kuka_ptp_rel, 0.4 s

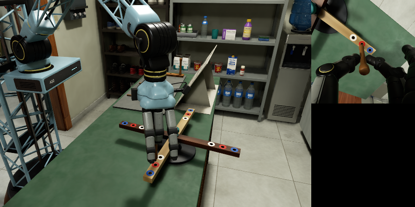R joints 19 46 -18 75 13 60 28, 760 -408 186, 0 -4 -100, 41 -91 4, 8, tips 0 -17 175, 30 95 176, 0 14 177, -30 95 176. Torso joints 484. Base. Camera 883 -958 574, -19 87 -45, 98 21 0

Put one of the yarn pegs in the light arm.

PTP_REL {A1 0.10, A2 0.27, A3 0.03, A4 -0.28, A5 0.04, A6 0.03, A7 -0.03}
GRIP(0.0)
